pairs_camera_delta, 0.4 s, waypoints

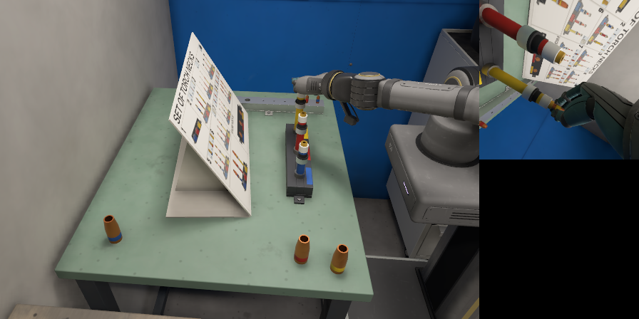R 162 -194 915, 6 -34 94, -100 -4 5, 0, tips 14 40 102, 19 46 105, 5 37 100. Base. Camera 627, 0 -77 -64

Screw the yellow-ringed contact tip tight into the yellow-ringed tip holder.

position x=-6 y=+9 z=-11 rotation rx=+0.0 ry=+11.6 rz=+9.9 thumb thumb_x=+5 thumb_y=+30 thumb_z=-22 index index_x=-4 index_y=-21 index_z=-11 middle middle_x=-1 middle_y=-9 middle_z=-6 | base forward=-1 left=+0 turn_left=+0.0
